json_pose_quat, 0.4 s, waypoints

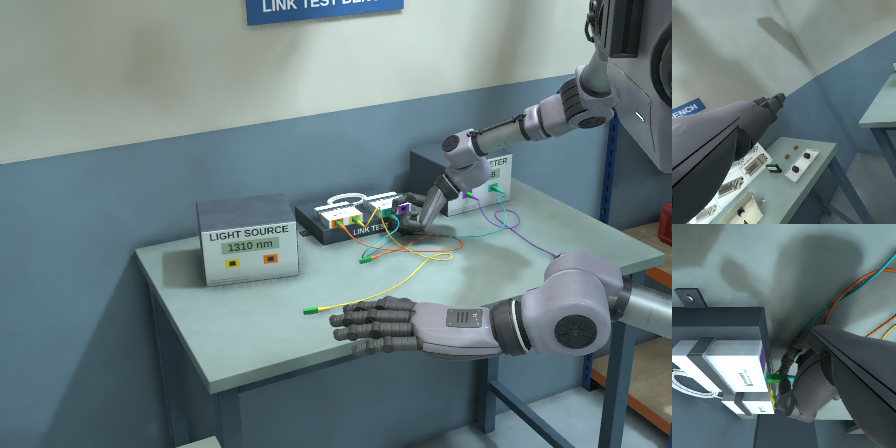R 426 -640 49, 100 -6 -7, -5 29 -95, 0, tips 14 37 108, 22 56 110, 5 44 65, -12 42 58, -28 39 53. L 384 249 226, 51 -15 -85, -85 5 -52, 29, tips 56 -104 74, 30 -143 97, 5 -153 102, -20 -145 97, -44 -122 85. Base. Camera 379 1088 789, 9 -91 -40, -100 -9 -3
{"right": {"position": [0.426, -0.640, 0.049], "rotation": [0.534, -0.418, 0.601, -0.423], "gripper": 0.000, "thumb": [0.014, 0.037, 0.108], "index": [0.022, 0.056, 0.110], "middle": [0.005, 0.044, 0.065], "ring": [-0.012, 0.042, 0.058], "little": [-0.028, 0.039, 0.053]}, "left": {"position": [0.384, 0.249, 0.226], "rotation": [0.146, -0.648, 0.709, -0.237], "gripper": 0.029, "thumb": [0.056, -0.104, 0.074], "index": [0.030, -0.143, 0.097], "middle": [0.005, -0.153, 0.102], "ring": [-0.020, -0.145, 0.097], "little": [-0.044, -0.122, 0.085]}, "base": [0.000, 0.000, 0.000]}

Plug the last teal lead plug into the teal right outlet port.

{"right": {"position": [0.430, -0.649, 0.055], "rotation": [0.536, -0.421, 0.597, -0.422], "thumb": [0.020, 0.063, 0.091], "index": [0.020, 0.032, 0.091], "middle": [0.005, 0.045, 0.064], "little": [-0.028, 0.040, 0.051]}, "left": {"position": [0.385, 0.248, 0.225], "rotation": [0.146, -0.647, 0.710, -0.236], "thumb": [0.055, -0.105, 0.074], "ring": [-0.020, -0.144, 0.098]}}
